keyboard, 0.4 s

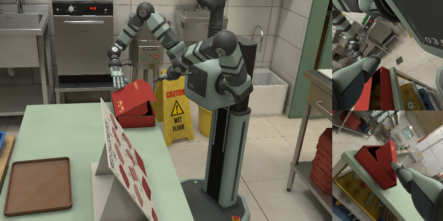R -198 761 1776, 5 97 -26, 21 -26 -94, 25, tips 46 87 63, 22 120 82, 4 129 86, -15 122 82. L 42 712 1667, -4 100 6, 51 7 -85, 25, tips 47 -87 63, 22 -121 81, 4 -129 86, -15 -122 82. Base. Camera 1674, 2 44 90, 100 -5 0

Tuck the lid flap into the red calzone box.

R> x1 index 0 1 -1 L> a23 f1 s4 k1 q1
